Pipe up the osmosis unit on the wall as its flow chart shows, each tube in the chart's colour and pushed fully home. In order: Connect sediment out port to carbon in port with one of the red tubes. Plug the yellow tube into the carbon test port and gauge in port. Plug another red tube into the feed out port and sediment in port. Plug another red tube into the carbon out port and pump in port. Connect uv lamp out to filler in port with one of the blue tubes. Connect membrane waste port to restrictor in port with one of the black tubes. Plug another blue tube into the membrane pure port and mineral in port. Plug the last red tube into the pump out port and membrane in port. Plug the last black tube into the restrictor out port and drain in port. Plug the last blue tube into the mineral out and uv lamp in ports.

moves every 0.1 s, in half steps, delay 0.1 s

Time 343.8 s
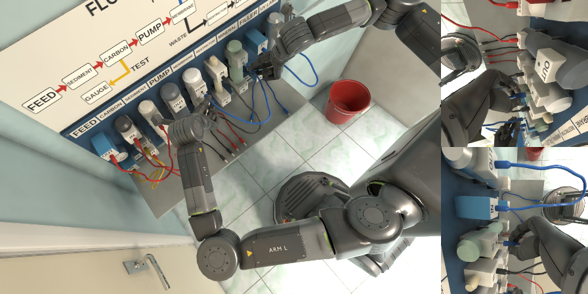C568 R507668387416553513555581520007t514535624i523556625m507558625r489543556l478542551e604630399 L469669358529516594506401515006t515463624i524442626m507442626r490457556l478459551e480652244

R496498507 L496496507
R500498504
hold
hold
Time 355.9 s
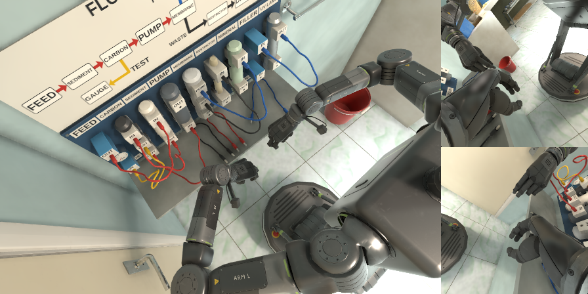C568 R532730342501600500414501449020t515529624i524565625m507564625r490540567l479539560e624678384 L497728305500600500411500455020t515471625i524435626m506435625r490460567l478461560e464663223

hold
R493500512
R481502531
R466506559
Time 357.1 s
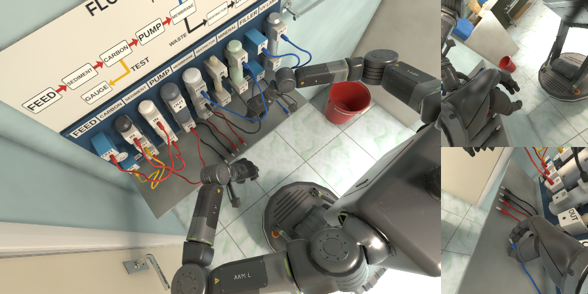C568 R509733377494599508407497463020t515529624i524565625m507564625r490540567l479539560e610676383 L498728305500600500411500455020t515471625i524435626m506435625r490460567l478461560e464663223

R485498524504508505500
hold
hold
R503498499
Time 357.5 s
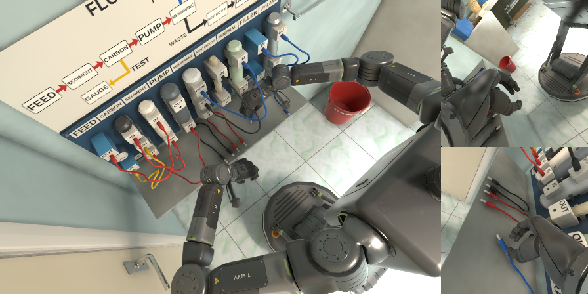C568 R506733382492599511405496468020t515529624i524565625m507564625r490540567l479539560e608676383 L498728305500600500411500455020t515471625i524435626m506435625r490460567l478461560e464663223

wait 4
R501498498
hold
hold
hold
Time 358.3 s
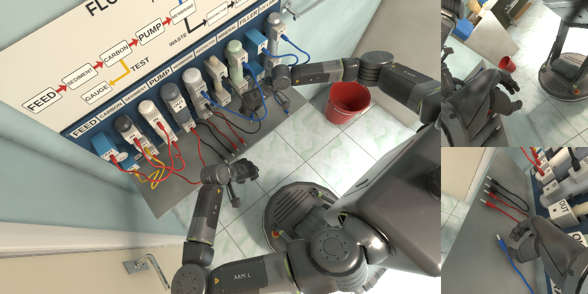C568 R505733382492599511405496468020t515529624i524565625m507564625r490540567l479539560e608676382 L498728305500600500411500455020t515471625i524435626m506435625r490460567l478461560e464663223

R505502496500502500500
R506506494500504500500
R510518492500508500500
R510526492499508502500
R508528495
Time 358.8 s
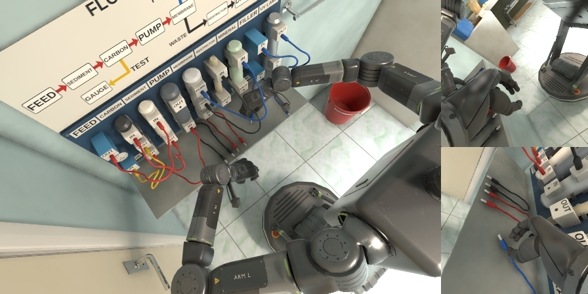C568 R506736381492599511404496471020t515529624i524565625m507564625r490540567l479539560e610678382 L498728305500600500411500455020t515471625i524435626m506435625r490460567l478461560e464663223

R504522500
R503512499
hold
hold
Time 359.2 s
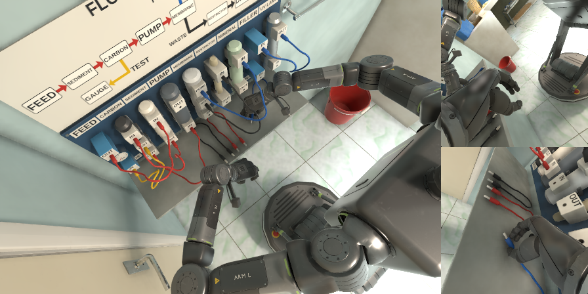C568 R507740381492599511404495472020t515529624i524565625m507564625r490540567l479539560e610680381 L498728305500600500411500455020t515471625i524435626m506435625r490460567l478461560e464663223

Rt500502500i500497500m500498500
Rt500505500i500495500m500496500
Ri500495500m500495500
Rt500499500i500499500m500495500
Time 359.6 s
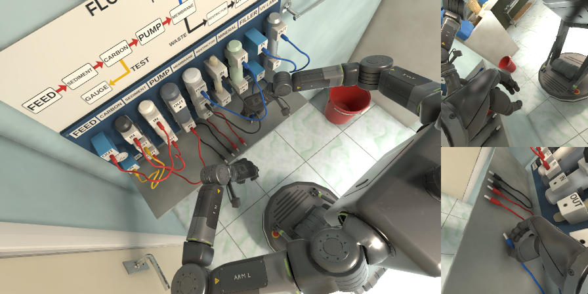C568 R507740380492599511404495472016t515531624i524562626m507562625r490540567l479539560e610680381 L498728305500600500411500455020t515471625i524435626m506435625r490460567l478461560e464663223

Rm500495500
Rm500495500
Rm500495500
Rm500495500
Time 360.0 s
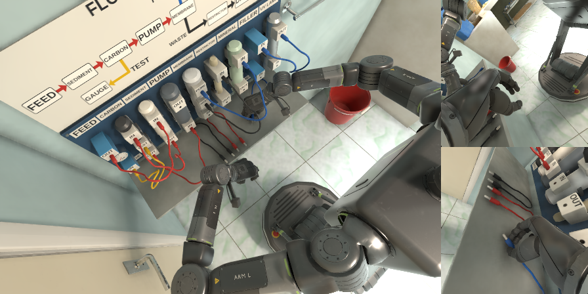C568 R507740380492599511404495472014t515530624i524562626m507556625r490540567l479539560e610680381 L498728305500600500411500455020t515471625i524435626m506435625r490460567l478461560e464663223

Rt500502500i500498500m499500500
Rt500507499i499496499m499499499r500500498l500500499
Rt500510498i499495499m500498498r500500497l501500497
Rm500497498r500500497
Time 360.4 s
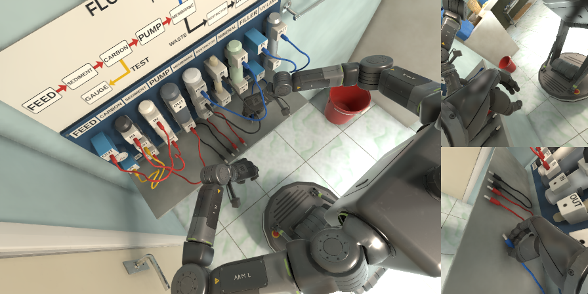C568 R507740380492599511404495472012t515530625i524561626m506554625r490540566l479539560e610680381 L498728305500600500411500455020t515471625i524435626m506435625r490460567l478461560e464663223

Ri500495498m500495498r500500497l501501497
R503498499t501509497i500495498r500500497l501500497
R505496496r500500497
R512494489501498498500i499496499r500500497l500500498
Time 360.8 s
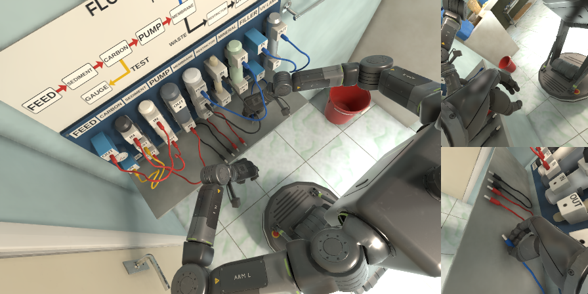C568 R507740380492599511404495472009t515532624i524559625m506553625r490540562l479539555e610680381 L498728305500600500411500455020t515471625i524435626m506435625r490460567l478461560e464663223

R520494479499494497500t501509498r500500497l500500498
R532496475498488496500l500500498
R543496477496484495500
R559498485497478493500i500496499m499494497r499501498l500501499
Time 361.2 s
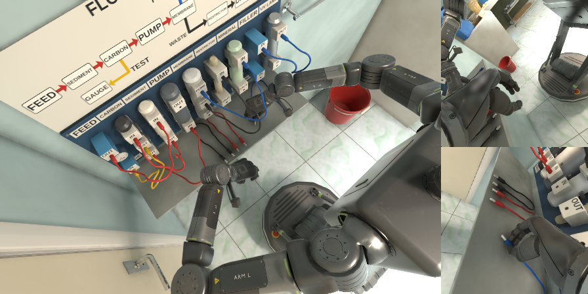C568 R511739377493599510405497467006t515534624i523558625m506553625r491540558l479539553e614679382 L498728305500600500411500455020t515471625i524435626m506435625r490460567l478461560e464663223

R571498495495476492500
R583502507495472492500t500503499i500499500m500495498r500502499e554482515
R585502518493472493500m500496499r500502500l500501500
R585502534493472493500t500504499i499499500m500498499r500501501l500500501
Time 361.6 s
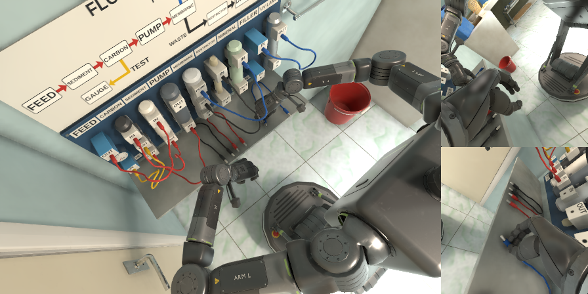C568 R524739376496600507412499453003t516536623i524556625m506552625r490541557l479540552e623676385 L498728305500600500411500455020t515471625i524435626m506435625r490460567l478461560e464662223

R578502544493472493500m500497499r500500502
R573502550494474494500l500500501
R565502547494478494500
R554502541496484495500l501500501
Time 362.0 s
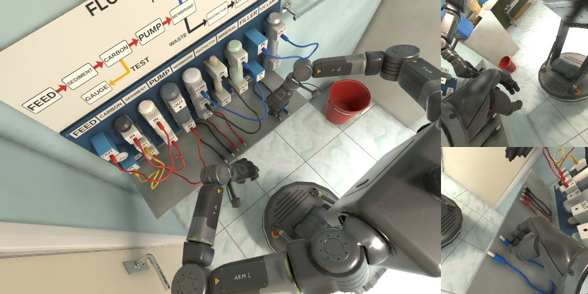C568 R537738384498600502422500438002t516537623i523555625m507553626r490541559l478541553e630674386 L498728305500600500411500455020t515471625i524435626m506435625r490460567l478461560e464663223

R545502533497490498500
R531502522
R519504512
hold
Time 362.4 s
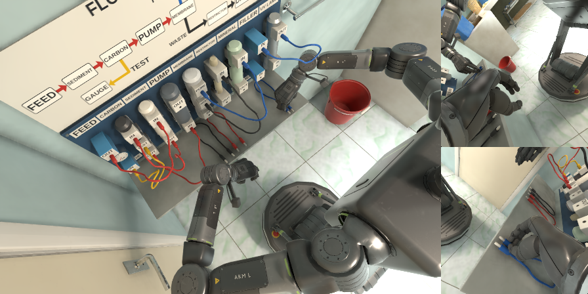C568 R544738389499600500425499433002t516538623i523555625m507553626r490541559l479541554e633674386 L498728305500600500411500455020t515471625i524435626m506435625r490460567l478461560e464663223

hold
Rt500503499i500499500m499495498
hold
R503504502501500498500
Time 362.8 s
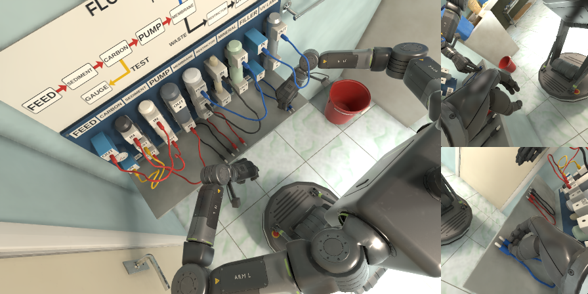C568 R545738389499600500425499433001t516538623i523555625m506553626r490542559l479541554e633674386 L498728305500600500411500455020t515471625i524435626m506435625r490460567l478461560e464663223

hold
hold
hold
hold
R502498501500500500500
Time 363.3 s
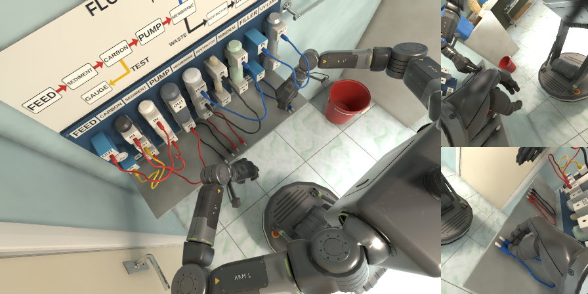C568 R545738389500600500426500433001t516538623i523555625m506553626r490542559l479541554e633674386 L498728305500600500411500455020t515471625i524435626m506435625r490460567l478461560e464663223

hold
hold
hold
R501498498
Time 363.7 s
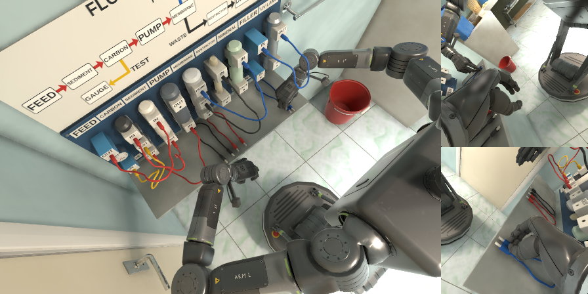C568 R545738389500600500426500433000t516538623i523554625m506552625r490542559l479541554e633674386 L498728305500600500411500455020t515471625i524435626m506435625r490460567l478461560e464663223

hold
hold
hold
hold
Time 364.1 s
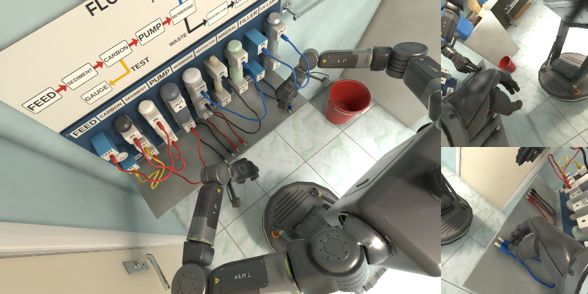C568 R545738389500600500426500433000t516539623i523554625m506551625r490541559l479541554e633673386 L498728305500600500411500455020t515471625i524435626m506435625r490460567l478461560e464663223

Rt500502500m500499499r500500501
Rt500497501i501504501m500505500r500500502l500500502
Rt499492501i501509500m501512500r500500504
Rt499490502i501510501m500513501l501498503
Rt499491501r499500503l501498503
Rl500499503
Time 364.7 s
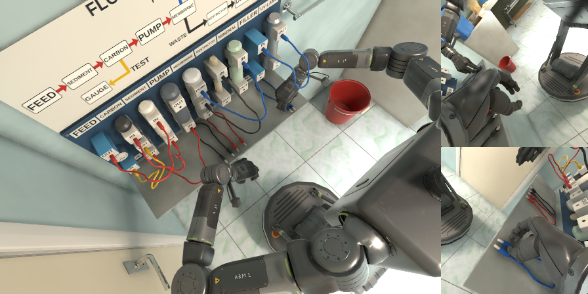C568 R545738389500600500426500433017t515531624i524563625m506563625r490541563l479539557e633673386 L498728305500600500411500455020t515471625i524435626m506435625r490460567l478461560e464663223

Rt500498500m500501500r500500502
hold
R503500499r500499501l500500501
R504504500t500501500r500499501
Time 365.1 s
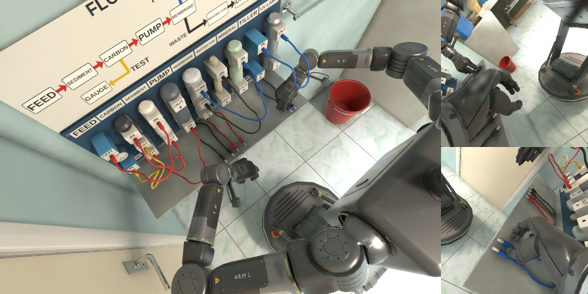C568 R545738389500600500426500433021t515528624i524565626m506564625r490541565l479539559e632674386 L498728305500600500411500455020t515471625i524435626m506435625r490460567l478461560e464663223

R506506499
R505506496
R505504496
R506502499
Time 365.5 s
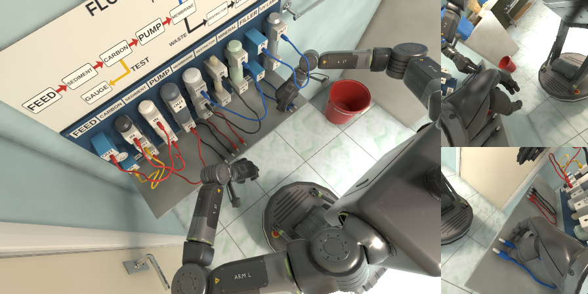C568 R545740389500600500426500433020t515529624i524565626m506564625r490540566l478539560e633674386 L498728305500600500411500455020t515471625i524435626m506435625r490460567l478461560e464663223

R513500506500498500500
R522498514500496500500
R530498524500494500500
R536498529500492500500
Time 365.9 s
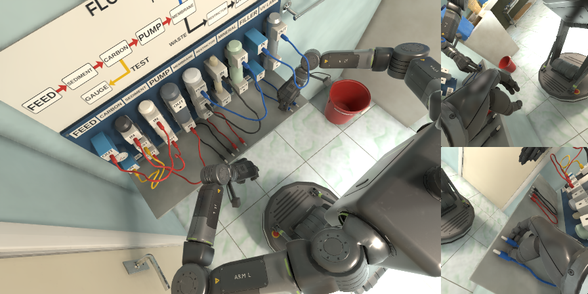C568 R549740391500600500427500431020t515529624i524565626m506565625r490540566l478539560e635674386 L498728305500600500411500455020t515471625i524435626m506435625r490460567l478461560e464663223

R539498532500490500500
R539498529500492500500
R529496521500494500500
R518494513
